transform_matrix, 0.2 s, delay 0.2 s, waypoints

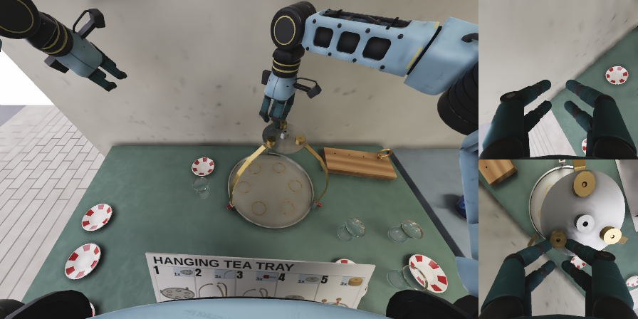R 537 -102 301, 0 0 -100, -82 57 0, 17, tips 18 -16 131, 19 17 131, -19 13 130, -19 -13 130. L 579 327 409, 64 0 -77, -54 -71 -45, 21, tips 19 18 131, 19 -18 131, -19 -18 131, -19 18 131. Base. Head 0 52. Camera 129 2 634, 61 0 -79, 0 -100 0
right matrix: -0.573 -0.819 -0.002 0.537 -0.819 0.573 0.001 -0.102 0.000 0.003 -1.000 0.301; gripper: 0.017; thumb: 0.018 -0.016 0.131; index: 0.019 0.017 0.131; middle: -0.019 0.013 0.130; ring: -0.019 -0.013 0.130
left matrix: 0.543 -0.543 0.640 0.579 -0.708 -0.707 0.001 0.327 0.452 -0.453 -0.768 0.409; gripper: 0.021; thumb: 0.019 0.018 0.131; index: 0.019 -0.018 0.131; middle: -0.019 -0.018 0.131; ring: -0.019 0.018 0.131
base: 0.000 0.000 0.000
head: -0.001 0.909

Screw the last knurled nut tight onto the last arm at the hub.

right matrix: -0.997 -0.072 0.001 0.546 -0.072 0.997 0.003 -0.121 -0.001 0.003 -1.000 0.301; gripper: 0.002; thumb: 0.018 -0.013 0.130; index: 0.018 0.015 0.130; ring: -0.019 -0.014 0.131
left matrix: 0.543 -0.543 0.640 0.579 -0.708 -0.706 0.001 0.327 0.452 -0.454 -0.768 0.409; thumb: 0.019 0.019 0.131; index: 0.019 -0.019 0.131; middle: -0.019 -0.019 0.131
base: 0.000 0.001 -0.001
head: 0.001 0.917
